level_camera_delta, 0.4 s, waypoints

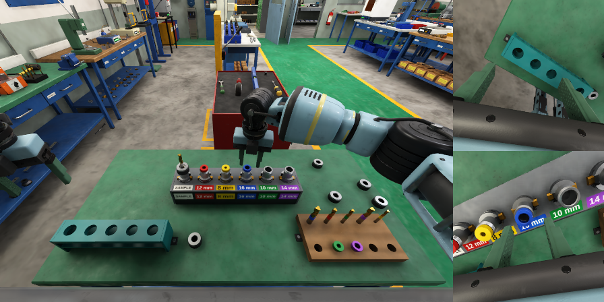R 78 422 412, 0 100 2, 99 1 -17, 44. L -439 339 259, -1 100 1, 94 0 35, 90. Base. Head 0 42. Camera 599, 0 67 74, 100 0 0

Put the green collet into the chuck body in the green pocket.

R556496437499500500506 L500500500 B500500500
